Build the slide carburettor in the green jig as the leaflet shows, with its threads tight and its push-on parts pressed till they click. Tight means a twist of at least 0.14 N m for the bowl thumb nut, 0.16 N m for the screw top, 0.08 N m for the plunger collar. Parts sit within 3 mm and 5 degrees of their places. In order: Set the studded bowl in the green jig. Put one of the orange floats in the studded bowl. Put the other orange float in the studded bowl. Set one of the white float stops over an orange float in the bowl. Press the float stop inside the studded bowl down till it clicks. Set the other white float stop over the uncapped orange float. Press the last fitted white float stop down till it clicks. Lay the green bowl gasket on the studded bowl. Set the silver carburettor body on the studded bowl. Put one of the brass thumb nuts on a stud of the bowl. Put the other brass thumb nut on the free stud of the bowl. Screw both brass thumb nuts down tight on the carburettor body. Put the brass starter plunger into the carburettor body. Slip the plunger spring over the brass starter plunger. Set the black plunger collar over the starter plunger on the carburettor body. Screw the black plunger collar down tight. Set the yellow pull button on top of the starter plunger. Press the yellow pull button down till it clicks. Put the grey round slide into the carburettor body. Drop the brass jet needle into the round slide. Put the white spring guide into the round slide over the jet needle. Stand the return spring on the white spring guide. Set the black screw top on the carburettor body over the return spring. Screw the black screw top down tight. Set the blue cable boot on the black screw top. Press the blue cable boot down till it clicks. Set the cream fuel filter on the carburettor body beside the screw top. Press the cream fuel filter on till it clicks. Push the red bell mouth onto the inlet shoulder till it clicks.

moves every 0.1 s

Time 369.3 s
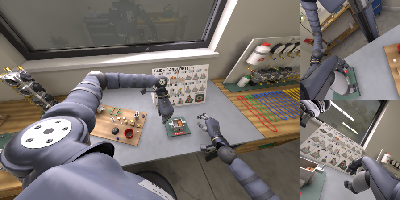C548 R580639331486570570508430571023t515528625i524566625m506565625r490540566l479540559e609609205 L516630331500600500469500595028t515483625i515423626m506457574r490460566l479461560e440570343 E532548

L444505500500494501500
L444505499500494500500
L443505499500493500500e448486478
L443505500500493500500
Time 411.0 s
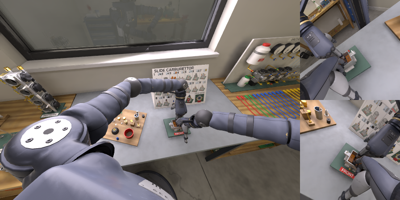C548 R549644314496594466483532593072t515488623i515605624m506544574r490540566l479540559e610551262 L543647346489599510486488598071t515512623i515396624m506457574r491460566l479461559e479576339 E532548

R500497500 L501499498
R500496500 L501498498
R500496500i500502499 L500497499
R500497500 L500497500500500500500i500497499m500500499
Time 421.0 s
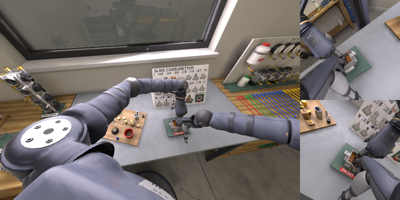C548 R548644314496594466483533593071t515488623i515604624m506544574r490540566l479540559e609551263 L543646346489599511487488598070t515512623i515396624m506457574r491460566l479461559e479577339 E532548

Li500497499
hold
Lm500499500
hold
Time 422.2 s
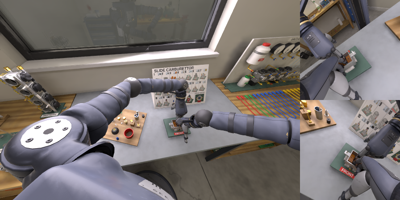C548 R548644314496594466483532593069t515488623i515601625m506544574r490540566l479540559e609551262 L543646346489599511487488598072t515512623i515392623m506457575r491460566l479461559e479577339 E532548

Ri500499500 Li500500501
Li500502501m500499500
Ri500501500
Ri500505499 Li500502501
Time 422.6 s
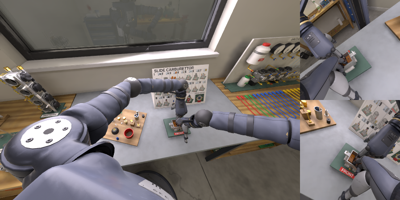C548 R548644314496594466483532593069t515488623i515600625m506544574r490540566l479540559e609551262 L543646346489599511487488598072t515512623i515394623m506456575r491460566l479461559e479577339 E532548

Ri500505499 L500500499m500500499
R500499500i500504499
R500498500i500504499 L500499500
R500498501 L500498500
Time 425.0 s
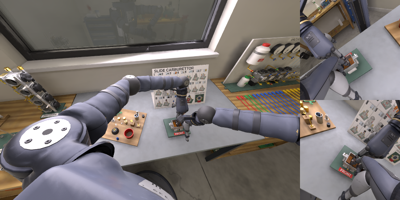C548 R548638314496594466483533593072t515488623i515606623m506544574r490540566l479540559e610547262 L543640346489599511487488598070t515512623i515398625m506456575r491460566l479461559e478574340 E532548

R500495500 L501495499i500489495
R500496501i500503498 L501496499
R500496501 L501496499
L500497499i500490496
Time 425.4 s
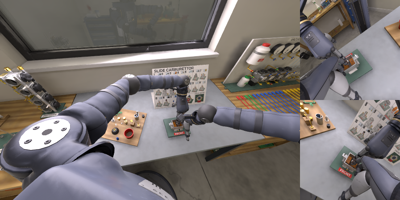C548 R548636314496594466483533593071t515488623i515603624m506544574r490540566l479540559e610546261 L543639346489599511487487598071t515512623i515395624m506456575r491460566l479461559e477573341 E532548

R500499500i500504499
Ri500503499
Ri500502500
Ri500501500
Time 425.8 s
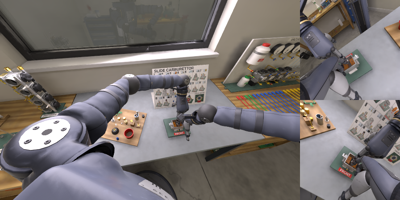C548 R548636314496594466483533593069t515488623i515601624m506544574r490540566l479540559e610545261 L543638346489599511487487598073t515512623i515392623m506456575r491460566l479461559e477573341 E532548

Ri500501500 Li500495497
Ri500501500 Li500496498
Ri500501500 Li500497498
Ri500501500 Li500500501
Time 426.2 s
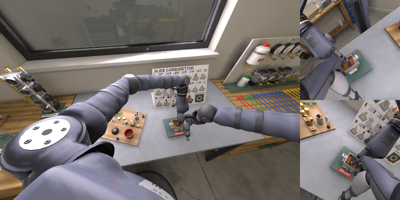C548 R549636314496594466483533593068t515488623i515598626m506544574r490540566l479540559e610545261 L543638346489599511487488598074t515512623i515390622m506456575r491460566l479461559e477573341 E532548

Li500502501
Li500504502
Li500503501
Ri500504499 Li500502501
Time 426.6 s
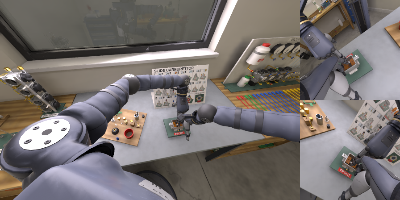C548 R549636314496594466483532593069t515488623i515600625m506544574r490540566l479540559e610545261 L543638346489599511487488598072t515512623i515394623m506456575r491460566l479461559e477573341 E532548

Ri500505499
Ri500505499
hold
hold
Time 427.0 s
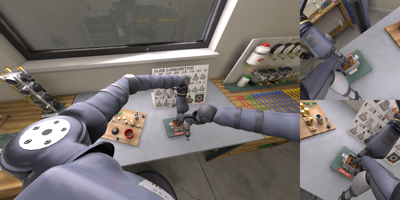C548 R548636314496594466483533593071t515488623i515604624m506544574r490540566l479540559e610545261 L543638346489599511487488598072t515512623i515394624m506456575r491460566l479461559e477573341 E532548

R501499499 L501499502
R503498498 L502498505
R505497497 L503498506
R505497497 L503498506
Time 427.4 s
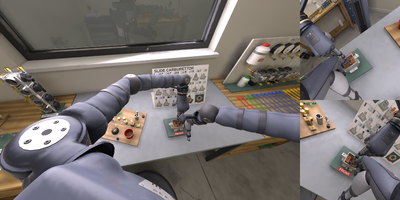C548 R550635313496594466483532593071t515488623i515604624m506544574r490540566l479540559e611545260 L544638347489599511487488598072t515512623i515394624m506456575r491460566l479461559e479573340 E532548

R504498497 L503498506
R503498497 L503498506
R502499498
hold
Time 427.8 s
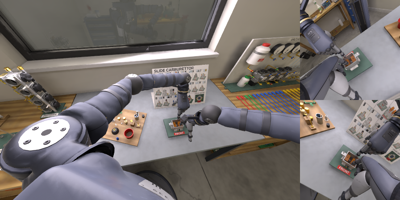C548 R551634312496594466483532593071t515488623i515604624m506544574r490540566l479540559e612544259 L545637350489599511487488598072t515512623i515394624m506456575r491460566l479461559e481572340 E532548

hold
R498502501 L498501498503500500500
R495505502 L496502496506501501500e492494505
R494506502e494502506 L495503495507501501500
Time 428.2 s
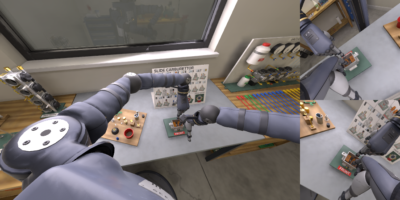C548 R550635313496594466483533593071t515488623i515604624m506544574r490540566l479540559e612545260 L544637349488598515487484598072t515512623i515394624m506456575r491460566l479461559e479571341 E532548

R494506502 L495503495506500501500
R497507502 L497504497504500501500
R499509501 L499506499503500500500
R500509500 L500508499502500500500
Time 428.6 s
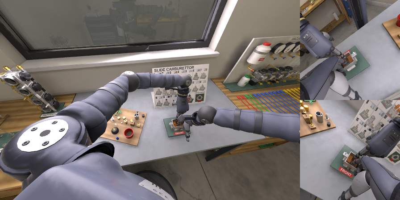C548 R549638313496594466483533593071t515488623i515604624m506544574r490540566l479540559e610545261 L543639348487597522488476596072t515512623i515394624m506456575r491460566l479461559e477570342 E532548

R500509499 L500509499
R500509500 L500509499501501500500
R500509500 L500508500502501500500
R500506500 L500505500
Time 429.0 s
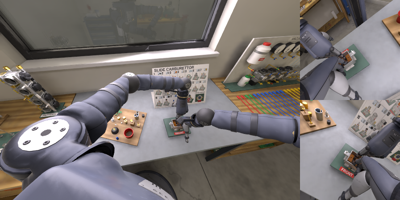C548 R549641313496594466483533593071t515488623i515604624m506544574r490540566l479540559e610548262 L543642348487596524489474596072t515512623i515394624m506456575r491460566l479461559e477571341 E532548

R500504500 L500503500
R500503500i500502499 L500502500
L500502500
R500502500 L500503500
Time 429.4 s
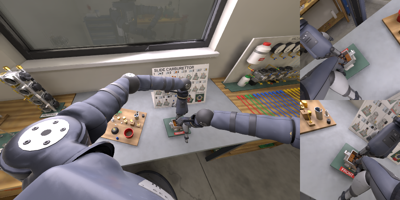C548 R549642313496594466483532593071t515488623i515603624m506544574r490540566l479540559e610549262 L543643348487596524489474596072t515512623i515394624m506456575r491460566l479461559e477572341 E532548

R500502500i500503499
R500502500
R500501501i500504499
R500500501501500500500i500501500
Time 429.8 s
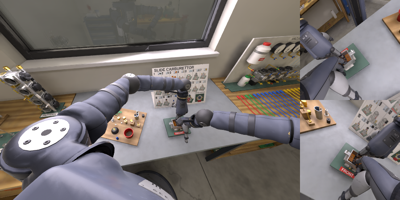C548 R549643314496594466483533593072t515488623i515606624m506544574r490540566l479540559e609550262 L543644348487596525489474596072t515512623i515394624m506456575r491460566l479461559e477572341 E532548

R499500501
R499500502 Li500501500
hold
R500500502501500501500
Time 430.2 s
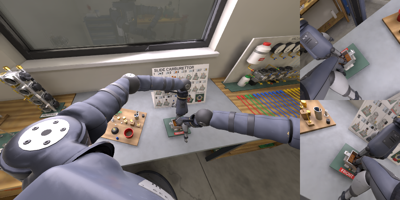C548 R548643314496594467483532593071t515488623i515605624m506544574r490540566l479540559e609550263 L543644348487596524489474596071t515512623i515395624m506456575r491460566l479461559e477572341 E532548

Li500499500
L500501499499499500500
L500501499498499500500
R499501500501500500500 L500501499497500500500
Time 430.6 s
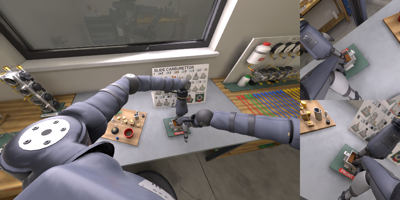C548 R548643315495595468483531594071t515488623i515604624m506544574r490540566l479540559e610550262 L543644348487597522488476596072t515512623i515394624m506456575r491460566l479461559e477573341 E532548

L500501499
R500500499 L500501499498500500500
L500501499498500500500
R500500499501500500500 L500501499497500499500
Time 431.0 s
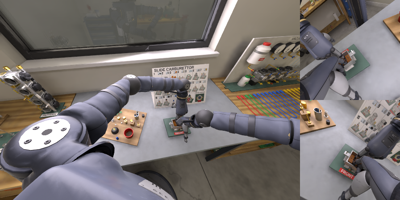C548 R548643315495595469483530594071t515488623i515604624m506544574r490540566l479540559e610550262 L543644347487597519488479597072t515512623i515394624m506456575r491460566l479461559e478574340 E532548

hold
L500500500499499500500
hold
hold
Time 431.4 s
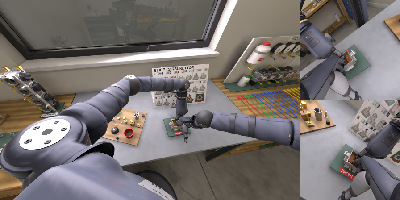C548 R548643314495595470483529594071t515488623i515604624m506544574r490540566l479540559e610551262 L543645347488598518487481597072t515512623i515395624m506456575r491460566l479461559e478574340 E532548

hold
L500500499
R500500501
L500500499
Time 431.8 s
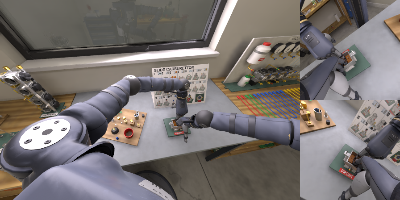C548 R548643315495595470483529594071t515488623i515604624m506544574r490540566l479540559e610551262 L543645347488598518487481597071t515512623i515395624m506456575r491460566l479461559e478574340 E532548

Ri500503499
L500500499
Ri500504499 Li500498499
hold
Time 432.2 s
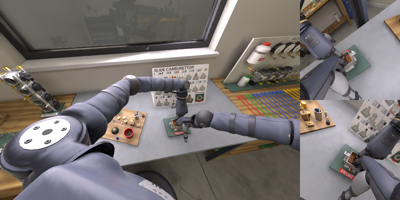C548 R548643315495595470483529594071t515488623i515604624m506544574r490540566l479540559e610551262 L543645346488598518487481597071t515512623i515397625m506456575r491460566l479461559e478574340 E532548

Ri500504498 Li500497499
Li500495498
Ri500504498
Ri500506498 Li499495498
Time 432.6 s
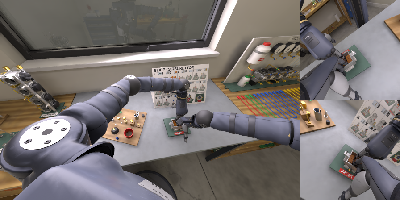C548 R548643315495595470483529594071t515488623i515603625m506544574r490540566l479540559e610551262 L543645346488598518487481597071t515512623i515396624m506456575r491460566l479461559e478574340 E532548

hold
R500499500501500500500i500506498 L500499500499500500500i500494498
R500498500i500506498 L500498500
R500497500502500500500 L500497499498500500500i500494498
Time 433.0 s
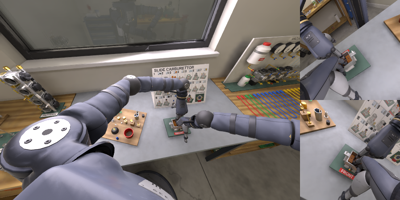C548 R548643314495595470483529594071t515488623i515605624m506544574r490540566l479540559e610551262 L543644347488598517487481597071t515512623i515395624m506456575r491460566l479461559e478574340 E532548

R500496500503501500500i500506498 L500496499498500499500
R500495500504501501500 L500495500497500499500
R500495500505500501500 L500495500496500499500i500494498
R500495500506500501500 L501494499496500499500
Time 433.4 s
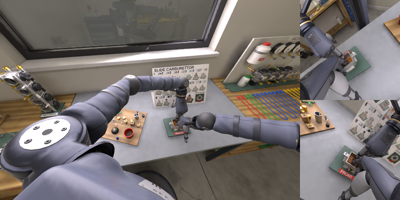C548 R548642314494597475483524596072t515488623i515605624m506544574r490540566l479540559e612550260 L543643347489598513487485598071t515512623i515396624m506456575r491460566l479461559e478574340 E532548

R500494499507501501500e506499494 L501494499496500500500
R500494499507501501500i501506498e506499494 L500494499496499500500i500493497
R500494499506501501500e507502492 L500494499495499499500e500500499
R500494500506501501500i501507497 L500494500495500499500e500498499
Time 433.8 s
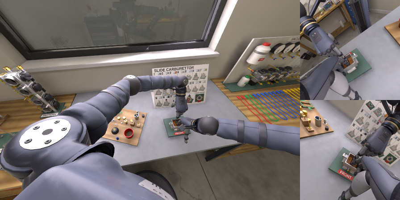C548 R548640314493598484484515598072t515488623i515605624m506544574r490540566l479540559e615551257 L543641347489599508486491599071t515512623i515395624m506456575r491460566l479461559e478574340 E532548

R500494501506501501500 L500494500496500499500i500494498
R499494501505500501500 L499494500497500500500i500495498
R497495502504500501500i500508497 L498494500497500500500i500494498
R494495503 L496495501i500493497
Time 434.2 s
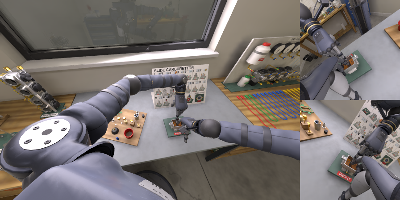C548 R547638314491599491485508598072t515488623i516605623m506544574r490540566l479540559e616553254 L542638348490599503486496599071t515512623i515396624m506456575r491460566l479461559e478573340 E532548

R491496505 L492496503
R489496508501500500500i500507497 L489497505i500492496
R486498509 L487497506
R484499509 L484498507i500490496
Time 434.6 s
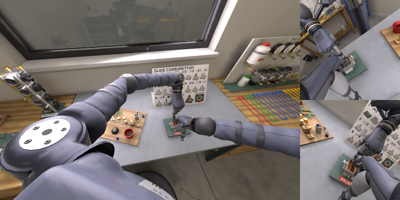C548 R542637317491599491485507599072t515488623i515606623m506544574r490540566l479540559e614554257 L537637350490599503486496599070t515512623i515397625m506456575r491460566l479461559e475573341 E532548

R482499509i500505498 L482499506i500489495
R480499507i499503499e486500515 L481500504
R478500505i499502499 L480500501
R478501502i500501500 L478501499i500490495
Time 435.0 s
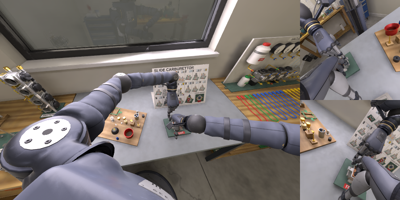C548 R534637319491599491485507599071t515488623i515604624m506544574r490540566l479540559e609555263 L529637352490599503486496599071t515512623i515395624m506456575r491460566l479461559e467573343 E532548

R478502500i501500500 L478502497e477497503
R478504497i500499500 L478503495
R478505495 L479504493
R478507494i500501500 L479506492i500491496
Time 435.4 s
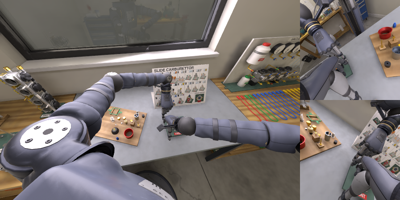C548 R525639317491599491485507599068t515488623i515599625m506544574r490540566l479540559e603559268 L520639350490599503486496599073t515512623i515393623m506456575r491460566l479461559e457573344 E532548

R480507493499500500500i500501500 L480508492
R481508493i501500501 L481509491501500500500i500493497
R483510492499500499500 L483510491
R485511492498500499500i500501500 L486511491501500500500i500496498
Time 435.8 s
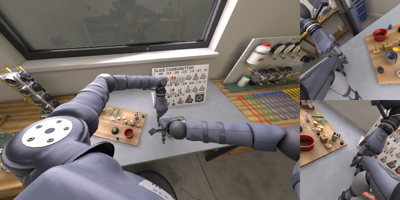C548 R517643314492599490485509598067t515488623i516596626m506544574r490540566l479540559e598563271 L512643347490599504486495599075t515512623i516389622m506456575r491460566l479461559e448574343 E532548

R488512493498500500500i500503499e489506506 L489512492i500498499
R491512495498500500500e491505505 L491512493501500501500i500499500
R494511497498499500500i500504499 L494511495502500501500i500501500
R497510498497499500500i500504499 L497510497502500500500i500501500
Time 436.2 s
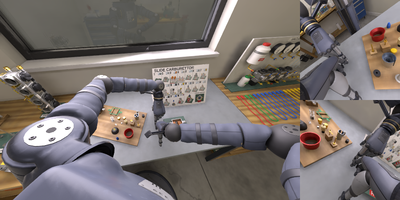C548 R514647312492599487484512598067t515488623i516596626m506544574r490540566l479540559e594566273 L509648344489599506486493599074t515512623i515391622m506456575r491460566l479461559e444575342 E532548

R499508499 L498509498i500501500
R500507499498500499500i500505499 L499507499501500500500i499500500
R500505500i500506499 L500505500i500499500
R500504500499500500500i500505499 L500504500501500500500
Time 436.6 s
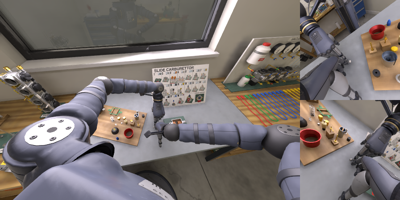C548 R513650312493598484484515598071t515488623i515604624m506544574r490540566l479540559e592567273 L508651344489599507486491599072t515512623i515394624m506456575r491460566l479461559e444577341 E532548

R500503500 L500503500
Ri500501500
hold
hold
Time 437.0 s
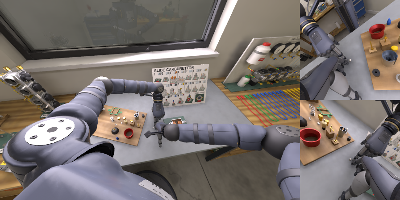C548 R513651312493598483484515598071t515488623i515605624m506544574r490540566l479540559e592568273 L508652344489599508486491599072t515512623i515394624m506456575r491460566l479461559e444577341 E532548

hold
hold
hold
hold
hold
hold
hold
L500500500
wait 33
R501494499 L501494501
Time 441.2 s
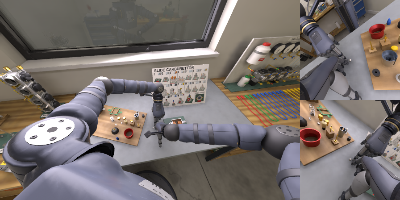C548 R513651311493598483484515598071t515488623i515604624m506544574r490540566l479540559e592568273 L508652344489599508486491599072t515512623i515394624m506456575r491460566l479461559e444577341 E532548

R502487497 L501486503
R505479495 L500477505e498486504
R507473493 L499472507
R509468492e512475496 L498472507
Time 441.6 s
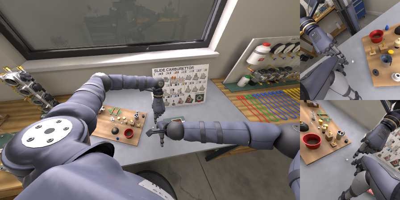C548 R516641309493598484484515598071t515488623i515604624m506544574r490540566l479540559e596563272 L508642347489599508486491599072t515512623i515394624m506456575r491460566l479461559e443572343 E532548

R510467491e512473495 L498476506
R509471492 L498486503
R507477493
R504487496 L500500500
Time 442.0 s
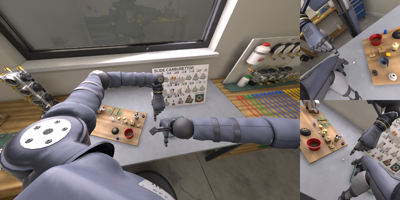C548 R519630306493598484484515598071t515488623i515604624m506544574r490540566l479540559e601554270 L508637348489599508486491599072t515512623i515394624m506456575r491460566l479461559e442570343 E532548

hold
hold
hold
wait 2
Ri502502500m500500508
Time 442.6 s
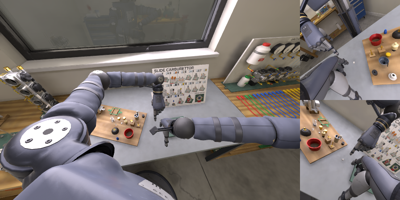C548 R519630306493598483484515598071t515488623i515604624m506544574r490540566l479540559e601553270 L508637348489599508486491599072t515512623i515394624m506456575r491460566l479461559e442570343 E532548

Ri505502500m499505528
Ri507501500m499531546
Ri506500500m500555541
Rm501554522
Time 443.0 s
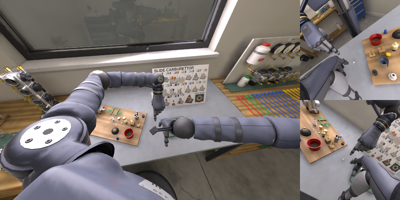C548 R519630306493598483484515598085t515488623i522605624m504571621r490540566l479540559e601553270 L508637348489599508486491599072t515512623i515394624m506456575r491460566l479461559e442570343 E532548

hold
Rm501515499
hold
R500497500t500506501i500489501m500492500
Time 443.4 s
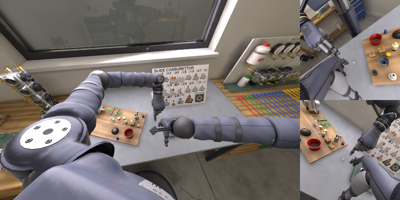C548 R519630306493598483484515598096t515488623i524605624m506606625r490540566l479540559e601553270 L508637348489599508486491599072t515512623i515394624m506456575r491460566l479461559e442570343 E532548

R500489500t500511501i500484501m500487500
R503481502t500513501i500485501m500487500
R509479507501500501500t500513500i500487500m500488500
R516482514504499502500t500512500i500487500m500488500
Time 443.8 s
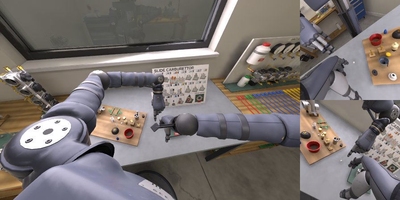C548 R520625307493598484484515598076t515500624i523589625m506592625r490540566l479540559e603549268 L508637348489599508486491599072t515512623i515394624m506456575r491460566l479461559e442570343 E532548

R523491519509497506500t500512500i500488500m500488500e523501479
R530500523514496508500t500512500i500488500m500488500e531510471
R536506527516496509500t500511500i500488500m500488500e531518466 Le500500500
R539507531516496509500t500510500i500493500m500488500
